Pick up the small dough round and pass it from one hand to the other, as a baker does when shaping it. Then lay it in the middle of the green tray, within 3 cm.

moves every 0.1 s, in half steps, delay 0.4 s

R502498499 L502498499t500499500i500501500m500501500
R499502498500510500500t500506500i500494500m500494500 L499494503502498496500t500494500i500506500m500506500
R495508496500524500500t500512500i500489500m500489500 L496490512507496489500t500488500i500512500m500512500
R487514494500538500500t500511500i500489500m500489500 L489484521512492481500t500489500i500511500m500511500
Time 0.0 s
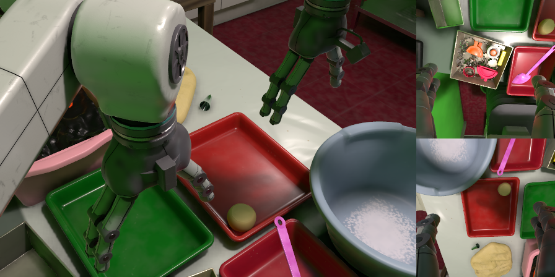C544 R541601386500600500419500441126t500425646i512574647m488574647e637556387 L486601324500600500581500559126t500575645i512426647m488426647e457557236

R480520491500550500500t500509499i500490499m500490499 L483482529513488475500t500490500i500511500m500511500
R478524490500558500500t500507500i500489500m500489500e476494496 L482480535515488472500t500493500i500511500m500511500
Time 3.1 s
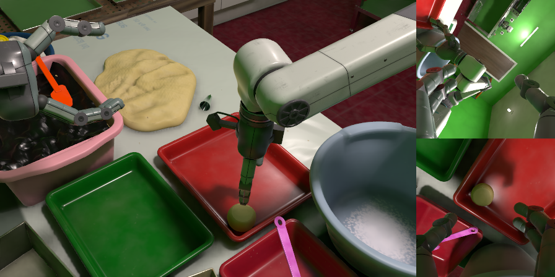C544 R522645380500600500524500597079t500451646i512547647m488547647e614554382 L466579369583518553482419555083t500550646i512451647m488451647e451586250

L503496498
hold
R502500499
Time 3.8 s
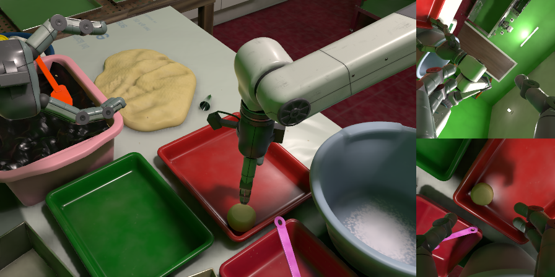C544 R522644380500600500524500597079t500451646i512547647m488547647e614554382 L466578369583518553482419555083t500550646i512451647m488451647e451586250

R498566501499500503500e478532506
R500564500e481532507
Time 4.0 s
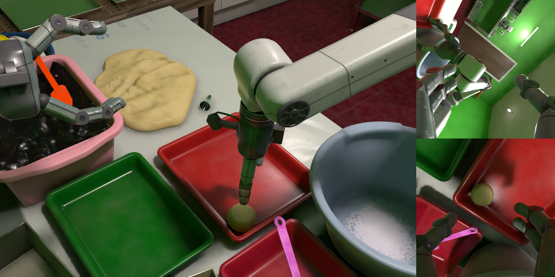C544 R522645380500600500524500597079t500451646i512547647m488547647e614554382 L466578369583518553482419555083t500550646i512451647m488451647e451586250

R502554499e482528504
R503546498
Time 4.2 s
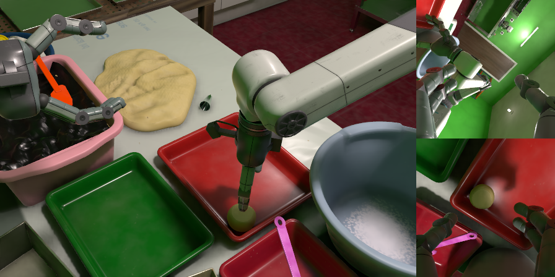C544 R522653380500600500524500597079t500451646i512547647m488547647e611558383 L466578369583518553482419555083t500550646i512451647m488451647e451586250

R503536498
R503526501
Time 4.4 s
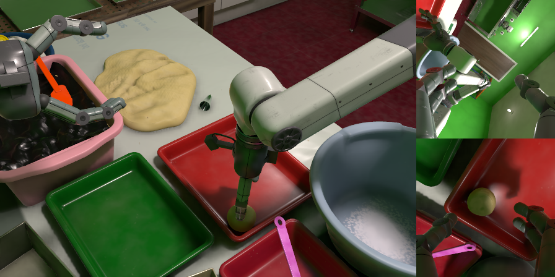C544 R521659380500600500524500597079t500451646i512547647m488547647e610560384 L466579369583518553482419555083t500550646i512451647m488451647e450587250

R503514501
hold
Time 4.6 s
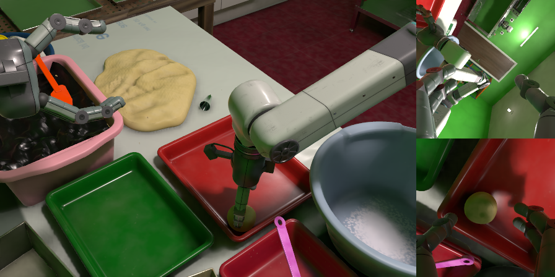C544 R521665380500600500524501597079t500451646i512547647m488547647e608562384 L466578369583518553482419555083t500550646i512451647m488451647e451586250

hold
hold
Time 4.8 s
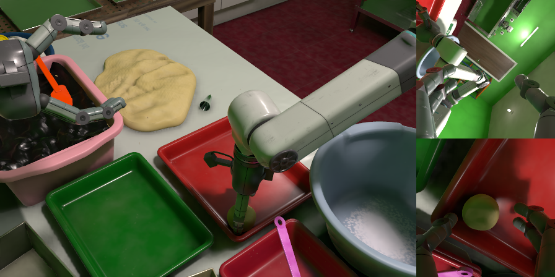C544 R521669380500600500524500597079t500451646i512547647m488547647e607565384 L467578369583518553482419555083t500550646i512451647m488451647e451586250

hold
Rt500505500i500496500m500496500
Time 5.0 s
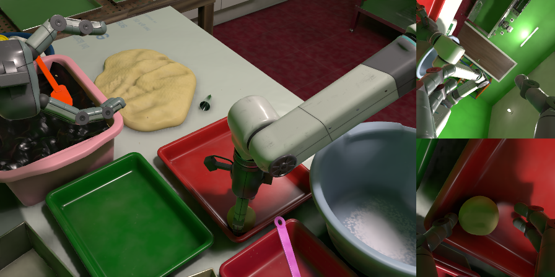C544 R521671380500600500524501597079t500451645i512547647m488547647e607566385 L466579369583518553482419555083t500550646i512451647m488451647e451586250

R502498499t500511500i500490500m500490500
Rt500512500i500489500m500489500
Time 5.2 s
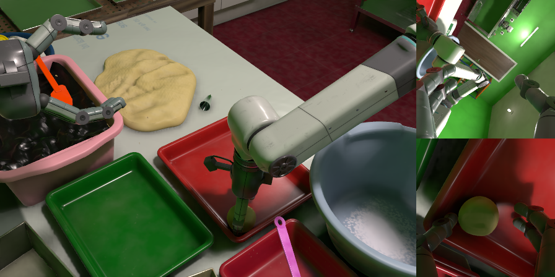C544 R521671380499600500524500597079t500451645i512547647m488547647e607566385 L466578369583518553482419555083t500550646i512451647m488451647e451586250

Rt500511500i500488500m500488500
Rt500502500i500498500m500498500
Rt500501500i500499500m500499500
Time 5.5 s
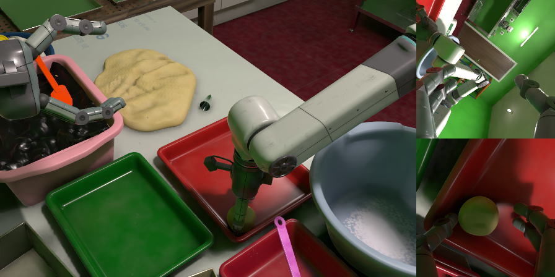C544 R521671380499600500524500597075t500454645i512546647m488546647e607566385 L466578369583518553482419555083t500550646i512451647m488451647e451586250

Ri500499500m500499500
Rt500504499i500496499m500496499
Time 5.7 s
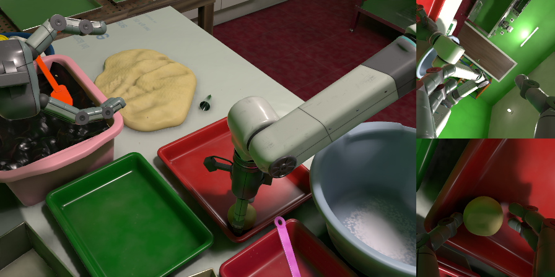C544 R521671380499600500524500597060t500461646i512538647m488538647e607566385 L466578369583518553482419555083t500550646i512451647m488451647e451586250

Rt500501500i500499500m500499500
Rt500501500i500499500m500499500
Rt500504500i500497500m500497500
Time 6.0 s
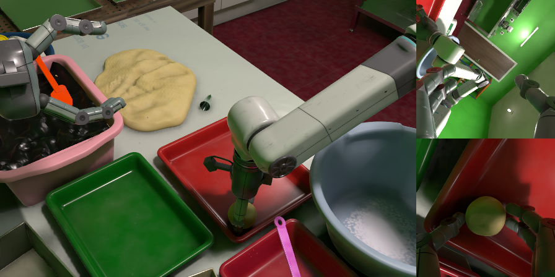C544 R521671380499600500524500597054t500463645i512534647m488535647e607566385 L466578369583518553482419555083t500550646i512451647m488451647e451586250

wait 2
R504500500t500504499i500497499m500497499
Rm500496499
R503502501
R502502499
Ri500498500
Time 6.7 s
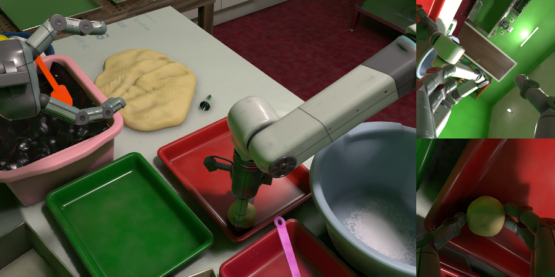C544 R521671380499600500524500597051t500465646i512533647m488533647e607566385 L466578369583518553482419555083t500550646i512451647m488451647e451586250

hold
hold
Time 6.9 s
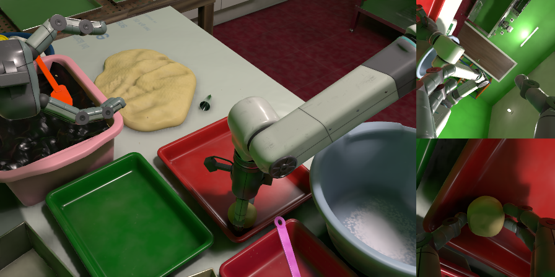C544 R521672380499600500524500597049t500466645i512532646m488532646e607566385 L466578369583518553482419555083t500550646i512451647m488451647e451586250

R502480499
R500458500
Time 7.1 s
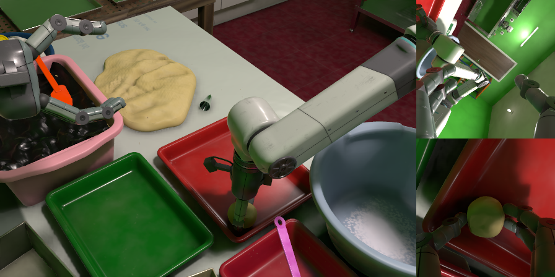C544 R521672380499600500524500597049t500466645i512532646m488532646e607566385 L466578369583518553482419555083t500550646i512451647m488451647e451586250

R499434503498500508500e524476501
R501424502494500518500e548474506
R503424501489500528500e566484516
R504430502487500532500e577494518
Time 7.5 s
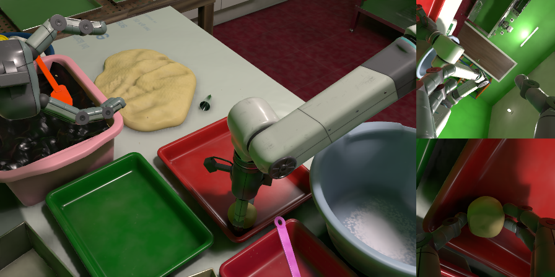C544 R521671380500600500524501597049t500466645i512532646m488532646e607566385 L466579369583518553482419555083t500550646i512451647m488451647e451586250

R504440502484500536500i500498500e578508520
R499442503485500537500e576512517
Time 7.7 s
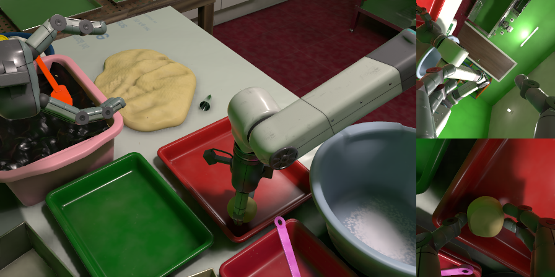C544 R521665380498600499524501597048t500466645i512532646m488532646e609563385 L466578369583518553482419555083t500550646i512451647m488451647e451586250

R498442504487500536500t500503500
R496438505485500537500
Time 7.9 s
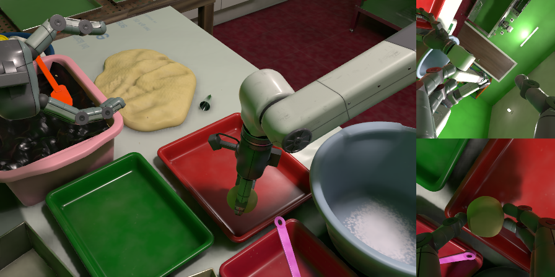C544 R520657380488599496524507597048t500466645i512531646m488532646e617560386 L466578369583518553482419555083t500550646i512451647m488451647e451586250

R496442505484498536500
R494444506484498536500t500503500i500497500
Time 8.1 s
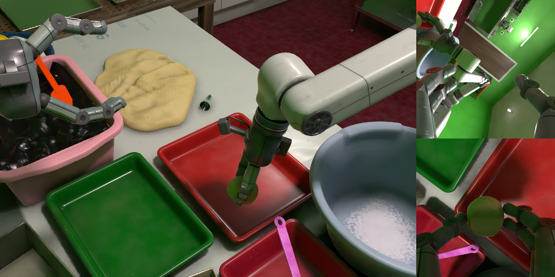C544 R520651380476597490522515596048t500466645i512531646m488532646e625560388 L467578369583518553482419555083t500550646i512451647m488451647e451586250

R490444506486500534500m500497500
R485444507485500537500
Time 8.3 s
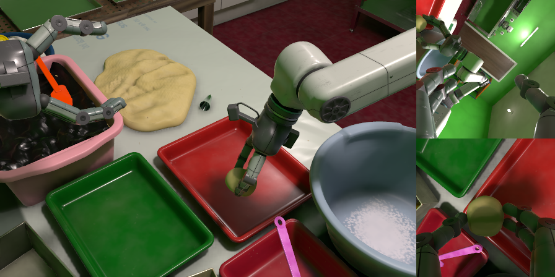C544 R519645381463592486520522595048t500467645i512531646m488532646e633561389 L466579369583518553482419555083t500550646i512451647m488451647e451586250

R484446508485500537500t500503499e529534505
R484448508485500537500m500497500
